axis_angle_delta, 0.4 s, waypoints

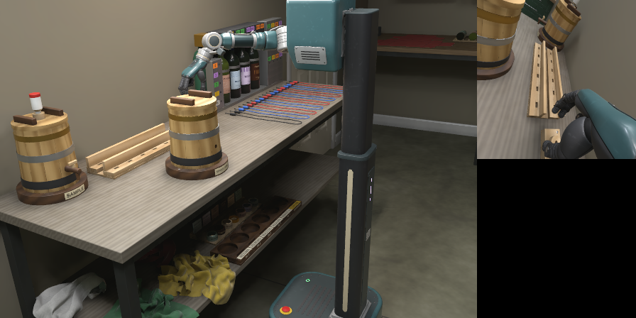R 586 -31 179, -1 -1 -100, 47 88 -1, 49, tips 15 17 124, 24 80 125, 6 81 125, -10 40 66, -21 39 59. Base. Camera -561 1559 676, 48 -79 -37, -86 -50 -4

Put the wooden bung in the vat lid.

position: 8.7 -1.6 -9.8; rotation: 0.04 -0.01 -1.00 17.8; gripper: 5.3; thumb: 0.0 -0.4 0.0; index: 0.0 0.1 0.0; middle: 0.0 0.1 0.0; ring: 0.0 0.0 0.1; little: 0.0 0.0 0.1
base: 0.0 0.0 0.0
